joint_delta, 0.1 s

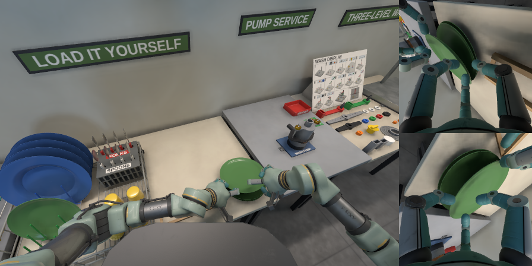R joints 10 44 -25 121 -162 88 158, 438 -237 841, 41 29 -87, 71 50 50, 42, tips 0 -29 132, 25 15 132, -25 15 133. L joints 34 16 -78 109 28 -69 73, 412 -119 824, 47 -57 -67, -62 32 -71, 28, tips 0 22 146, 19 -11 146, -18 -11 147. Torso joints 437. Base. Head 0 46. Camera 105 -2 1474, 70 0 -72, 0 -100 0

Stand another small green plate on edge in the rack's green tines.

R501500500500500501500499t500501499i500500500m500500500 L509492501482505509494501t500500500i500500500m500500500 B500500500
